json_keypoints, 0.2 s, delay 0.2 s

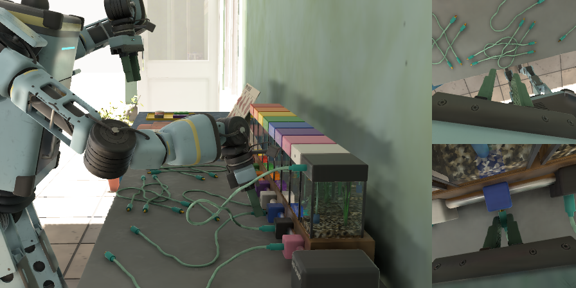R 604 -223 878, 34 0 -94, 0 -100 0, 12. L 277 144 1174, 19 -9 -98, -45 -89 0, 30. Base. Camera 420 -1527 1294, 6 98 -19, 100 -6 1
{"right": {"points": [563.5, -223.4, 990.6, 604.1, -207.2, 877.7, 604.1, -239.4, 877.6]}, "left": {"points": [254.0, 155.3, 1290.9, 265.9, 121.7, 1173.6, 288.4, 166.4, 1173.8]}, "base": [0.0, 0.0, 0.000]}

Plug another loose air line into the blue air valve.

{"right": {"points": [577.0, -222.7, 987.3, 625.2, -212.8, 877.4, 625.2, -233.1, 877.4]}, "left": {"points": [255.2, 155.5, 1290.7, 267.0, 122.0, 1173.4, 289.5, 166.6, 1173.6]}, "base": [-0.4, 0.0, -0.001]}
